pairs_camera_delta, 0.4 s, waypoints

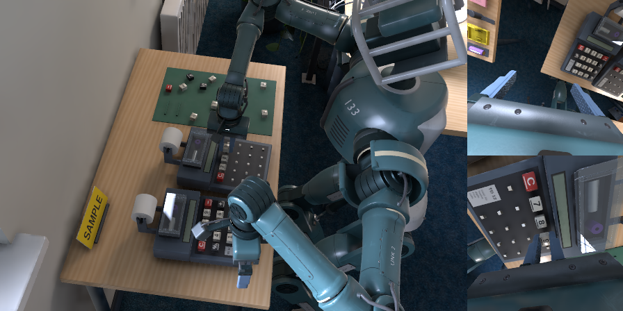R -21 -25 1426, -6 61 79, -98 -17 5, 17. L 15 199 982, -6 61 79, -4 -80 60, 110. Base. Camera 1963, 7 -61 -79

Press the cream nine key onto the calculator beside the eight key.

R: position x=-1 y=+10 z=+13 rotation rx=+0.0 ry=-0.1 rz=+0.0 grip=-8 | L: position x=+0 y=+0 z=+0 | base forward=+0 left=+0 turn_left=+0.0
